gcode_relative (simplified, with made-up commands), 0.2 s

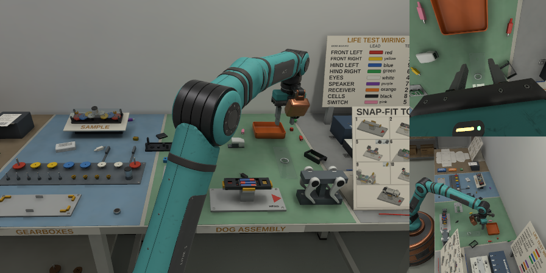R 866 -249 112, -1 1 -100, 40 -92 -2, 47. Camera -208 -238 616, 84 24 -48, 27 -96 0

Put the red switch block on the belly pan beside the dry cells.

G91 G1 X53.4 Y-12.6 Z0.0 A0.0 B-0.4 C0.5 S46.6
